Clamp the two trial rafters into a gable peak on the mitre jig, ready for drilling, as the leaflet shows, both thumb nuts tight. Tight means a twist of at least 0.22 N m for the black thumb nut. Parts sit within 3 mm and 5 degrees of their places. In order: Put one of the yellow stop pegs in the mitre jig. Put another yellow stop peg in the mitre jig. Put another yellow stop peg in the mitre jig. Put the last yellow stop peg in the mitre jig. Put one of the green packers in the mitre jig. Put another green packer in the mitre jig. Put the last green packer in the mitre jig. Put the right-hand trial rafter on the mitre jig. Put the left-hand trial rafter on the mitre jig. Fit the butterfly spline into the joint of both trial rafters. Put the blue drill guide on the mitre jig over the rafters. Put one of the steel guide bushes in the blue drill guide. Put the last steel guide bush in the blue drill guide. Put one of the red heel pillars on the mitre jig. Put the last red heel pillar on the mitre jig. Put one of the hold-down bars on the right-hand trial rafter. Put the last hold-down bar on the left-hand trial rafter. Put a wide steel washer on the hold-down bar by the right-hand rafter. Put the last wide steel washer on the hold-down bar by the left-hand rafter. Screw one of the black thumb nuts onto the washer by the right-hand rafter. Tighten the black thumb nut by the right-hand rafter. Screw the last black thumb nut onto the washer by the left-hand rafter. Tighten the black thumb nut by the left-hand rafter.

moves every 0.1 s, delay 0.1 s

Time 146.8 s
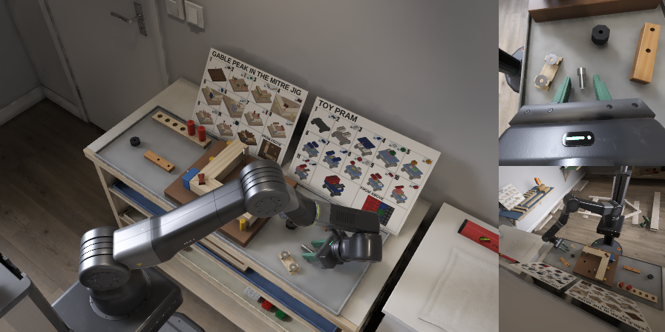C550 R541806422446573542561500579042e503701400

R497498501497500496500
R496497501495500493500
R497498502493500490500
R496499502492500489500
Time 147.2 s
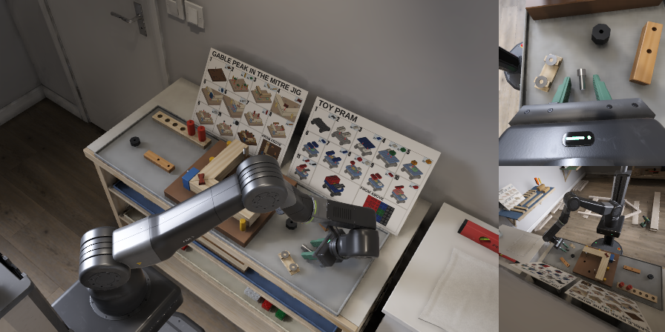C550 R540806423451579538561500579042e499694402

R496500503491500488500
R496500502491500488500
R495499503491500488500
R496499502491500488500
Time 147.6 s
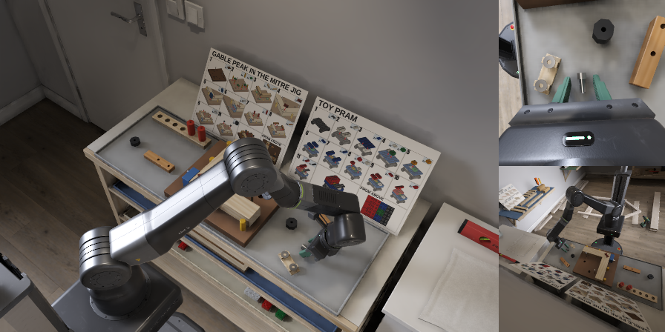C550 R539806424466590527561500579042e492685407

R496500502491500488500
R496500502491500489500
R496499502491500489500
R496500502491500488500
